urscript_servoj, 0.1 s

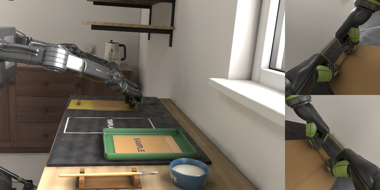R joints 87 22 -109 64 72 -23 36, 680 -65 13, 18 15 -97, 88 42 23, 0, tips 35 59 107, 21 42 63, 5 40 64, -10 38 59, -22 37 55. L joints 79 20 -93 59 73 -30 19, 684 48 13, 16 -15 -97, -85 47 -22, 0, tips 34 -60 107, 20 -43 63, 5 -40 64, -10 -38 59, -22 -37 55. Torso joints 316. Base. Camera 473 -1478 413, 17 96 -22, 99 -16 6
servoj([1.5222, 0.3779, -1.9084, 1.1134, 1.2492, -0.4077, 0.6249]) # right
rq_move(255) # right
set_thumb([0.035, 0.059, 0.107]) # right
set_index([0.021, 0.042, 0.063]) # right
set_middle([0.005, 0.040, 0.064]) # right
set_ring([-0.010, 0.038, 0.059]) # right
set_little([-0.022, 0.037, 0.055]) # right
servoj([1.3795, 0.3515, -1.6180, 1.0357, 1.2688, -0.5294, 0.3366]) # left
rq_move(255) # left
set_thumb([0.034, -0.060, 0.107]) # left
set_index([0.020, -0.043, 0.063]) # left
set_middle([0.005, -0.040, 0.064]) # left
set_ring([-0.010, -0.038, 0.059]) # left
set_little([-0.022, -0.037, 0.055]) # left
set_torso([0.316])
set_base([0.000, 0.000, 0.0000])

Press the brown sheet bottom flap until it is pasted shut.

servoj([1.5090, 0.3721, -1.9198, 1.1110, 1.2151, -0.4166, 0.6417]) # right
set_thumb([0.032, 0.039, 0.119]) # right
set_middle([0.005, 0.040, 0.065]) # right
set_ring([-0.010, 0.037, 0.059]) # right
servoj([1.3689, 0.3508, -1.6352, 1.0388, 1.2312, -0.5311, 0.3571]) # left
set_thumb([0.032, -0.038, 0.119]) # left
set_index([0.021, -0.042, 0.063]) # left
set_little([-0.021, -0.037, 0.055]) # left
set_base([0.000, 0.000, 0.0002])
